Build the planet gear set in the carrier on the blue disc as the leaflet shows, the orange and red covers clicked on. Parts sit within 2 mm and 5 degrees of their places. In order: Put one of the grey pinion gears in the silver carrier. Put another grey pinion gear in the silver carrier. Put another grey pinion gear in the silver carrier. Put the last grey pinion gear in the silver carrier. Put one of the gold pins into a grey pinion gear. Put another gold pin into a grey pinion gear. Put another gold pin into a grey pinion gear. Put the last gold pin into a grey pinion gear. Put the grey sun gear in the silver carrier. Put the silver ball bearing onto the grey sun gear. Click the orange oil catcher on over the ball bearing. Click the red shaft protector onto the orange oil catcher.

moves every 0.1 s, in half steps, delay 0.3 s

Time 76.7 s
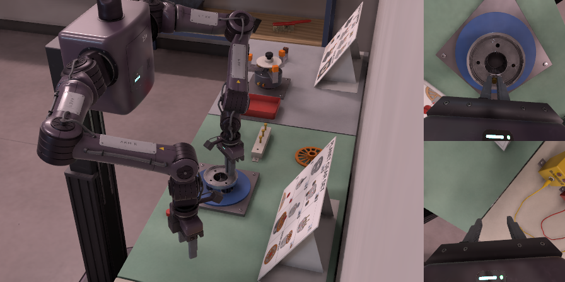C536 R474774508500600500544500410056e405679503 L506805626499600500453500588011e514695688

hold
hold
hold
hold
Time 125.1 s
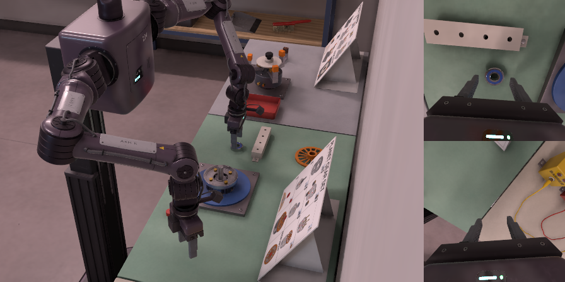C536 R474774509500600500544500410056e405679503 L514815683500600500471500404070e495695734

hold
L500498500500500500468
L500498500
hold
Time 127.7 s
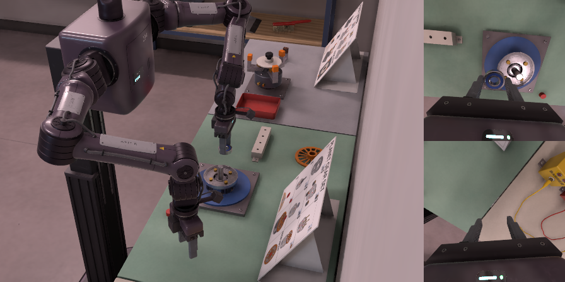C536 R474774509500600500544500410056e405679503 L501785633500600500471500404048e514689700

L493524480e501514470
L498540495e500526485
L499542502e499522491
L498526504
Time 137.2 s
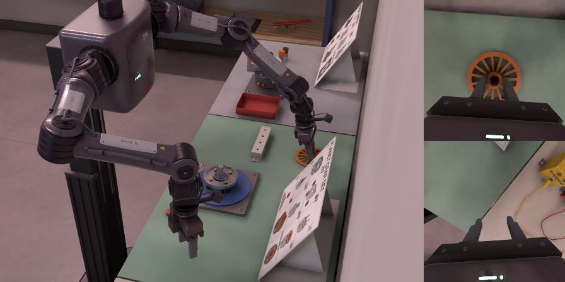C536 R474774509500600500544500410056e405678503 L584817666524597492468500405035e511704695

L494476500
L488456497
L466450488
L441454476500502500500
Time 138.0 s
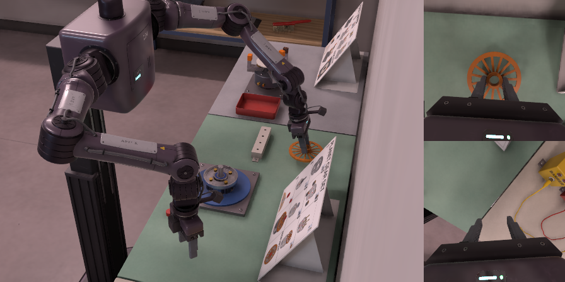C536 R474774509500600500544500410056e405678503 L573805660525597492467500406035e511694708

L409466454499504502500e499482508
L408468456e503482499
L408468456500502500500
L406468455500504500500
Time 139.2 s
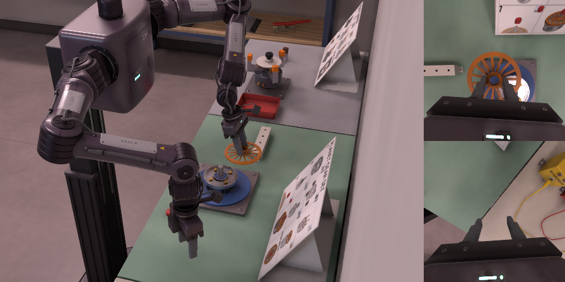C536 R474774509500600500544500410056e405679503 L512784630524596489460500408035e513686703

L457508483500502500500e505506457
L479530494500502500500e502510473
L491542501e499522487
L497542503
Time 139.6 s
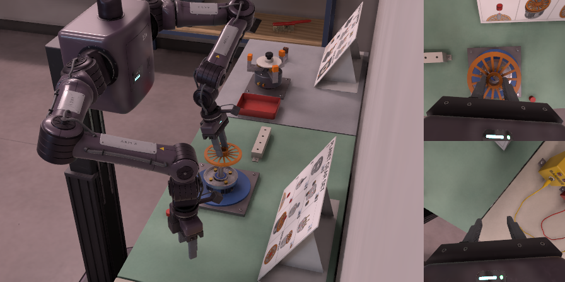C536 R474774508500600500544500410056e405678503 L498781622524596489459500409035e515686689

L498526504
hold
hold
hold
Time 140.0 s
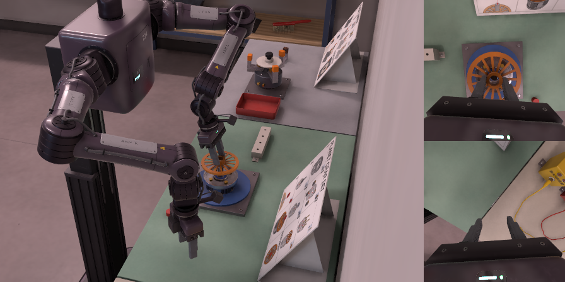C536 R474774509500600500544500410056e405678503 L497789622524597489458500409035e515690688

L499506502
L501516503
L499528502
L499534502
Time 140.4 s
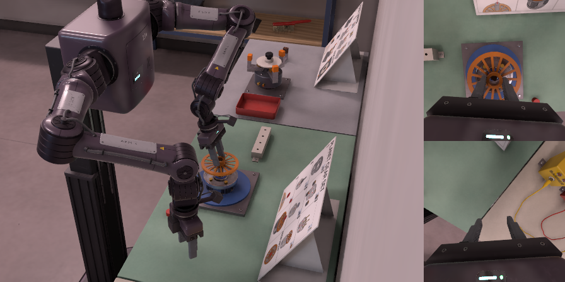C536 R474774509500600500544500410056e405678503 L497790622524597489458500409035e515690688

L499538502
L497536503
L497528503
L499518502
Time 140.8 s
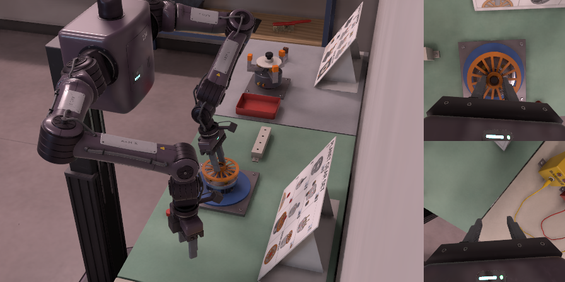C536 R474774509500600500544500410056e405678503 L497797622524597489458500409035e514695687

L498510504
hold
hold
L497506503
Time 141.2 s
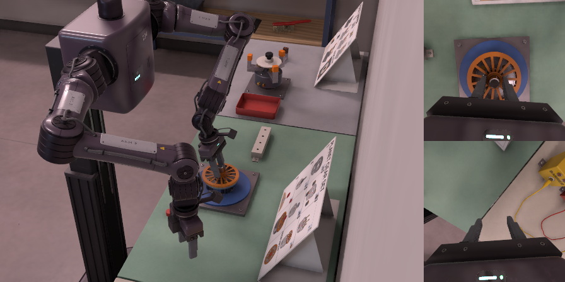C536 R474774509500600500544500410056e405678503 L497801622524597489458500409035e514697687

L497512503
L497518503
L498524504
L497524503
L497520503
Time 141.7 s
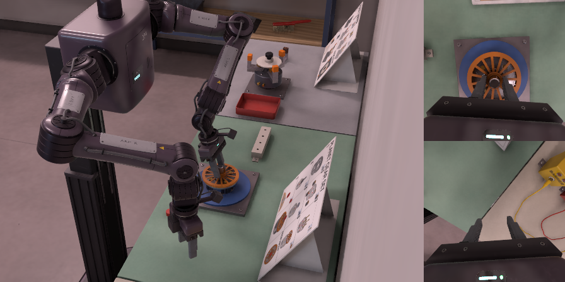C536 R474774509500600500544500410056e406678503 L497802622525596489458500409035e513698687

L497508503
L497494503
L497492503
hold
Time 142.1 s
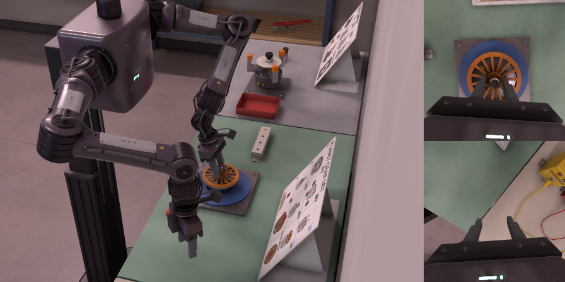C536 R474775509500600500544500410056e406678503 L497802622525596489458500409035e513698687

hold
hold
L497494503500500500515
L497496503
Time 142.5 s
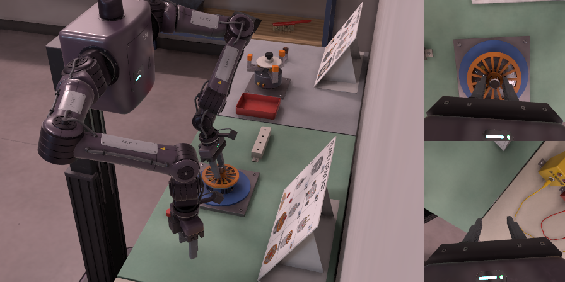C536 R474774508500600500544500410056e405678503 L497802622524597489458500409035e513698687

L497498503
hold
hold
hold
hold
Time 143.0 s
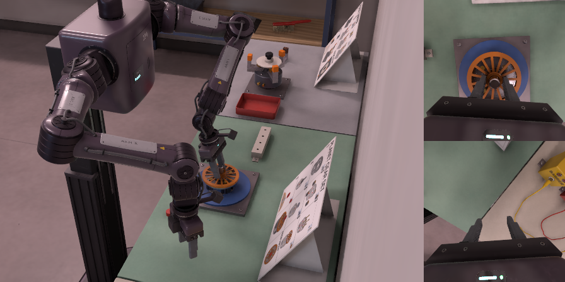C536 R474774509500600500544500410056e405678503 L497802622524597489458500409050e513698687

hold
hold
hold
hold
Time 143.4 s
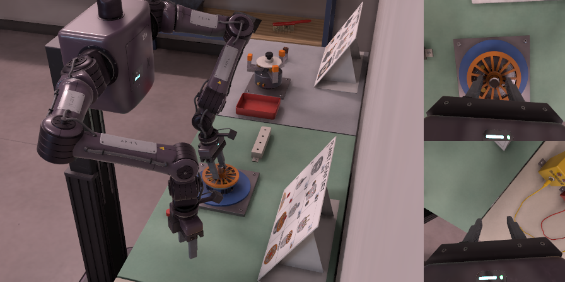C536 R474774509500600500544500410056e405678503 L497802622524597489458500409050e513698687

hold
hold
L501500503
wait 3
L498478504
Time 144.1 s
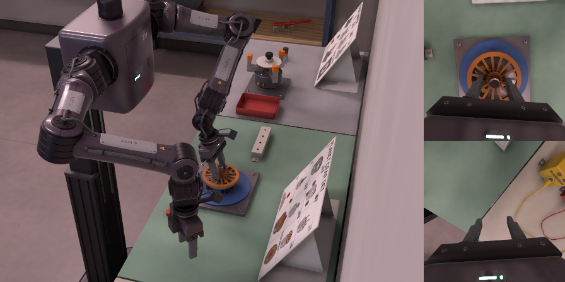C536 R474774509500600500544500410056e405678503 L497802622523597489458500409050e513698687

L497454503500500500497e506472502
L497432501e507460503
L498420499500504500500e508454507
L494430500500514500500e504460510
L489450495500522500500e502466505
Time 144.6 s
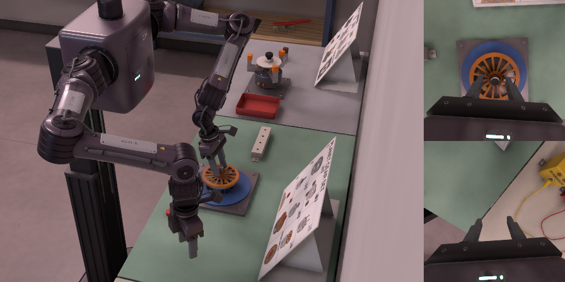C536 R474774509500600500544500410056e405678503 L497795622523597489458500409050e514692688

L472482484500526500500
L456512471500530500500
L437534459500538500500
L425542450500542500500
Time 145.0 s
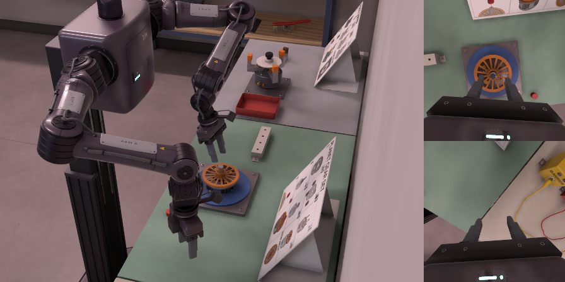C536 R474774509500600500544500410056e406677503 L496782621522597486447500415047e515686688

L420546448500544500500
L419546450500546500500
L419544450498546499500
L421544450498546499500
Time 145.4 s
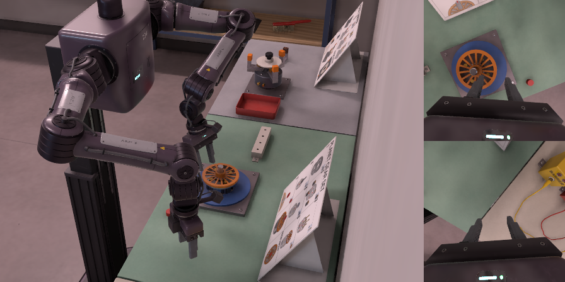C536 R474774508500600500544500410056e406678503 L481790611517597481425500434047e513693674

L425542452499544502500
L429540456499538502500
L447536470498526499500e474520453
L467530485498512499500
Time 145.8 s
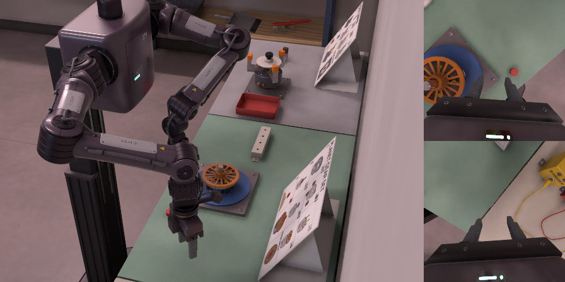C536 R474774509500600500544500410056e406677503 L464800599510597476407501464047e508701659

L485516494499504502500
hold
hold
hold
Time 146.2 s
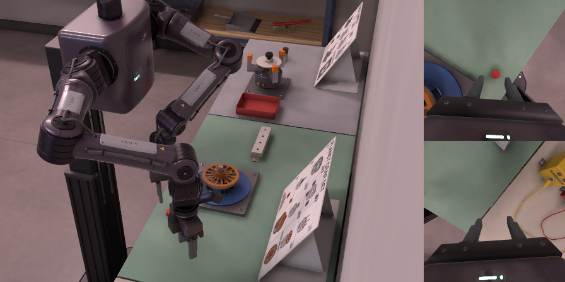C536 R474774508500600500544500410056e406678503 L454808593505597475402500480047e503705651

L502522496
L501544492
L500548496
L500538500e490528504
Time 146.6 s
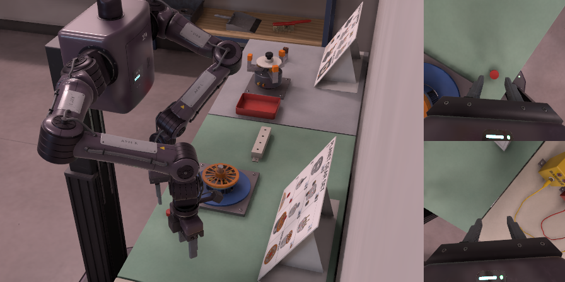C536 R474774509500600500544500410056e406678503 L454808593505597475402500480047e503706651

L500522504e494520508
L500506504498500499500
hold
L499498502500500500468
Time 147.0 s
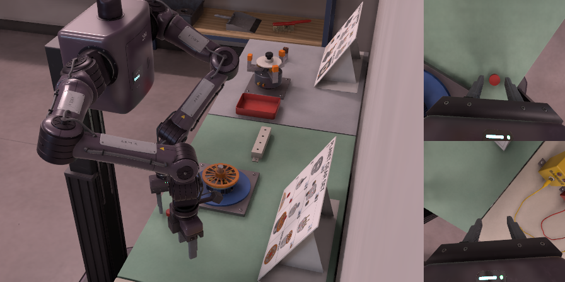C536 R474774508500600500544500410056e406678503 L455818591505597475402500480047e501711652

hold
L497498501
hold
hold
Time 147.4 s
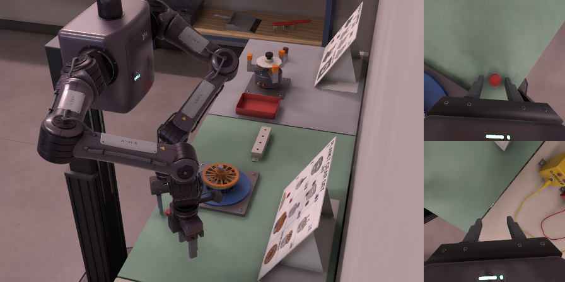C536 R474774509500600500544500410056e406678503 L455818591505597475402500480047e501711652

hold
hold
hold
L500480504
L506458507
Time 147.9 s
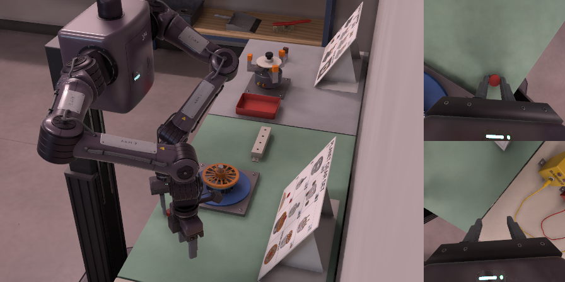C536 R474774509500600500544500410056e406678503 L455818591505597475402500480025e501711652

L525446519
L542442534
L559442546
L569446552
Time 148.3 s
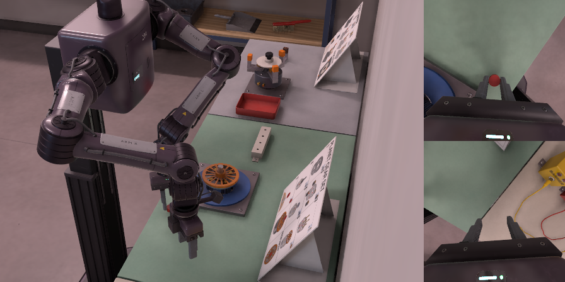C536 R474774508500600500544500410056e406678503 L457811593505597474402500480025e504707655

L571448555
L569448554
L571448553
L571448553
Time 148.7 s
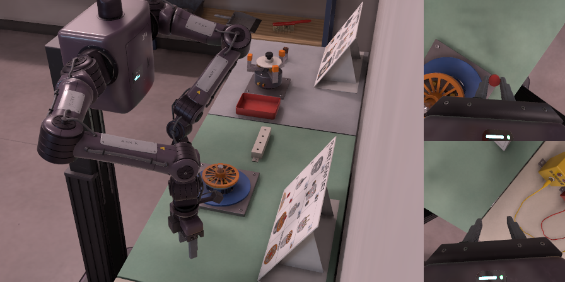C536 R474774509500600500544500410056e406678503 L474797605505597474402500480025e513694670

L569448552
L566450551
L554460543
L540476534e492472542
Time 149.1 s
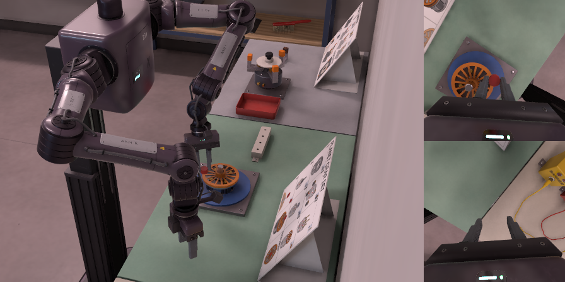C536 R474774509500600500544500410056e405678503 L488787615505597474402500480025e515682690

L524504521
L513530510
L504542506
L501540503
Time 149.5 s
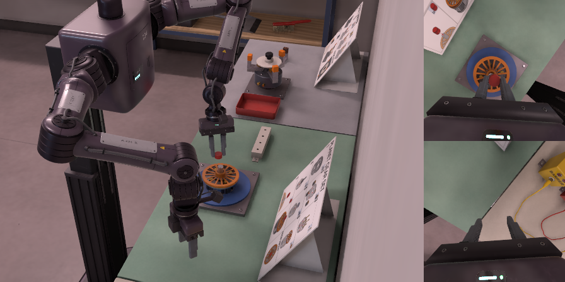C536 R474774509500600500544500410056e405678503 L497782622505597474402500480025e513676701

L499524502
hold
hold
L497498503
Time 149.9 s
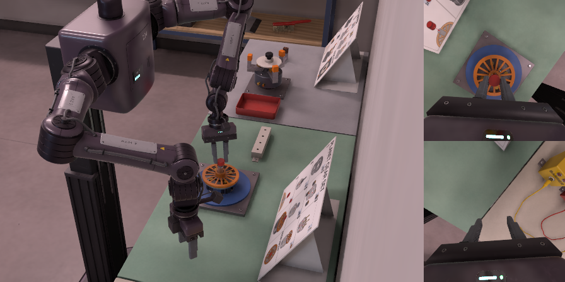C536 R474774509500600500544500410056e405678503 L498790622505597475402500480025e514681699

hold
L499506502
L499512502
L498514504
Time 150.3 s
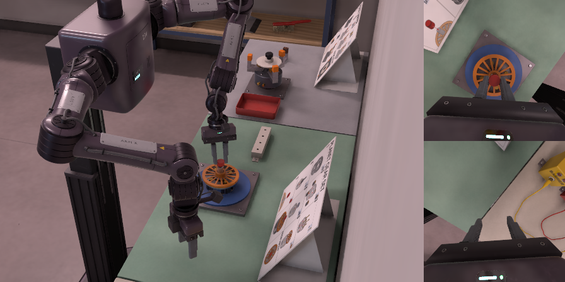C536 R474774509500600500544500410056e405678503 L498790622505597475402500480025e514681700

L498512504
L498512504
L499514502
hold
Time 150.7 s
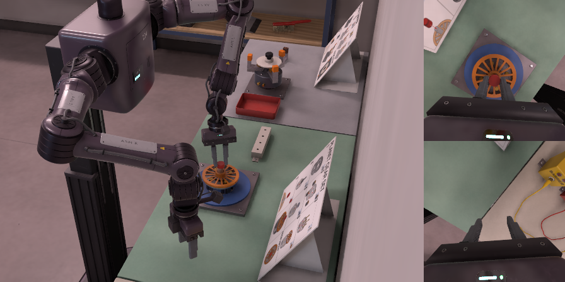C536 R474774509500600500544500410056e405678503 L498793622505597474402500480025e514683699

hold
hold
L500506504
L500512504
L500514504
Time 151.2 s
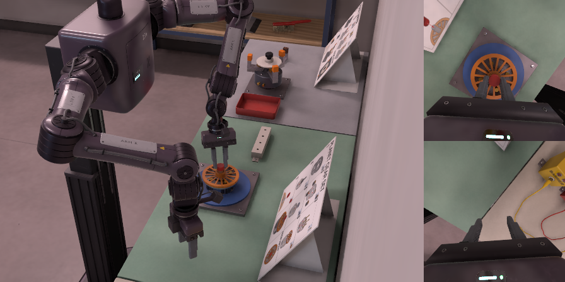C536 R474774509500600500544500410056e406678503 L498795622505597475402500480025e514684698

L500512504
L500504504
L500496504
L500494504
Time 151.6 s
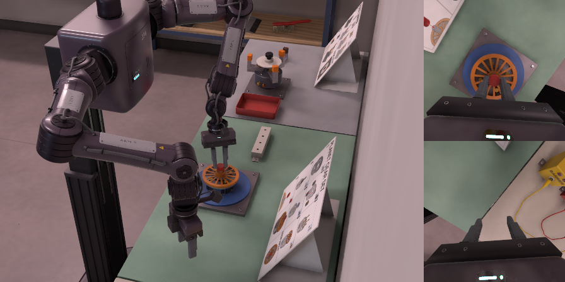C536 R474774509500600500544500410056e406678503 L498795622505596474402500480025e514684699

hold
hold
hold
L499496502501500498515
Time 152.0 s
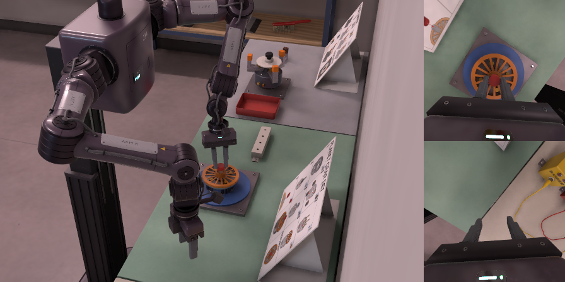C536 R474775508500600500544500410056e405678503 L498795622504597475402499480025e514684699

L499498502
hold
hold
L498498504
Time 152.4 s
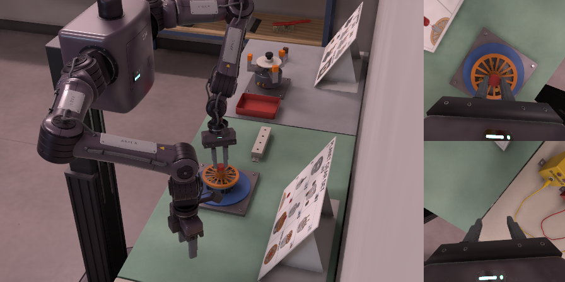C536 R474774509500600500544500410056e405678503 L498795622505597475402500480025e514684698

hold
hold
hold
L498478504
L498456510500500500540
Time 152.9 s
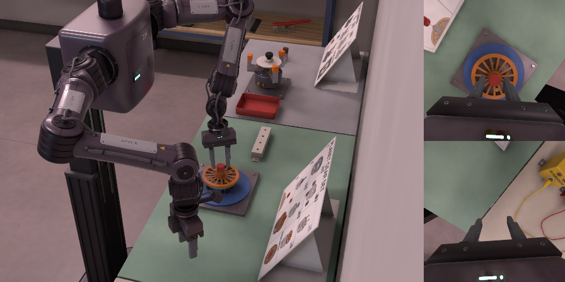C536 R474774509500600500544500410056e405678503 L498795622505597475402500480040e514684698

L495440533500500500540
L494432556500500500540e480452565
L495432571500500500540e466464594
L494440578500500500540e455486600
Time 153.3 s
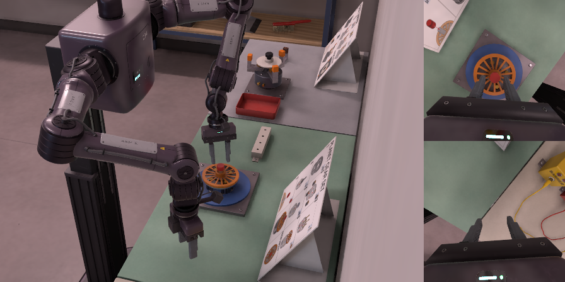C536 R474775508500600500544500410056e405678503 L498786625505597475402500480046e513679704

L495456565500500500536
L495470543
L498484521
hold
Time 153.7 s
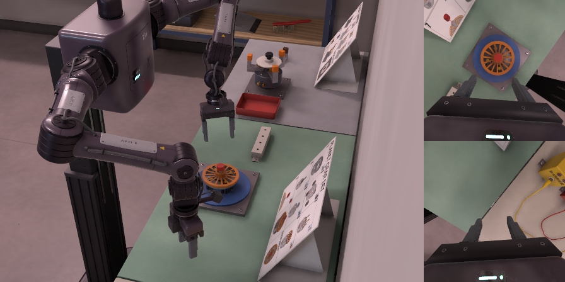C536 R474774509500600500544500410056e405678503 L497774640506596474402500480091e504674724

hold
hold
hold
hold
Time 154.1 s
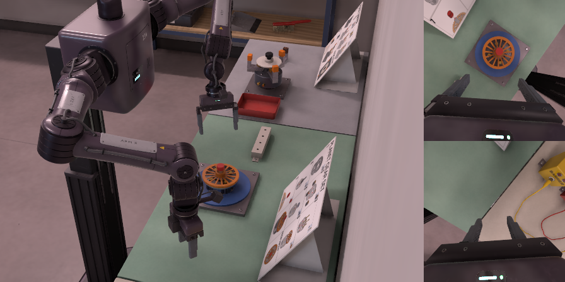C536 R474774508500600500544500410056e406678503 L497772642505597475402500480110e502673727

hold
hold
hold
hold
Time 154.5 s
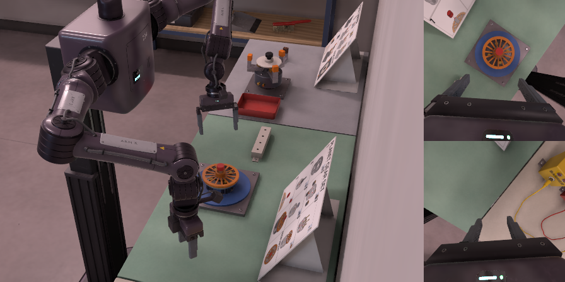C536 R474774509500600500544500410056e405678503 L496772642505597475402500480110e502673727

hold
hold
hold
hold
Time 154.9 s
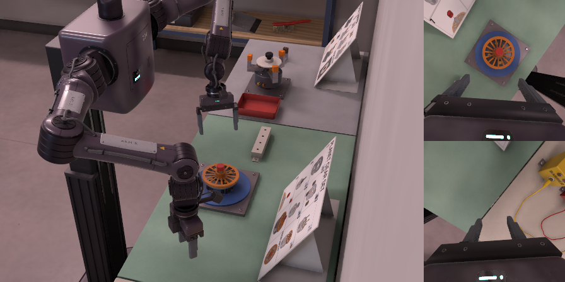C536 R474774509500600500544500410056e405678503 L497772642505597475402500480110e502673727

hold
hold
hold
hold
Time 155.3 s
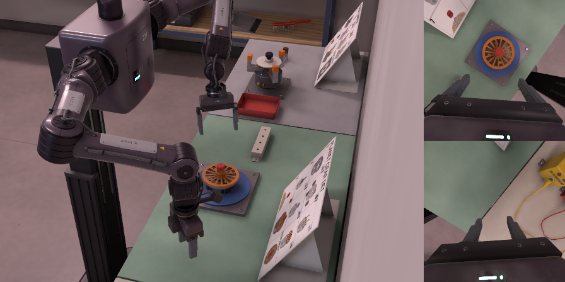C536 R474774509500600500544500410056e405678503 L496772642505597475402500480110e502673727

done
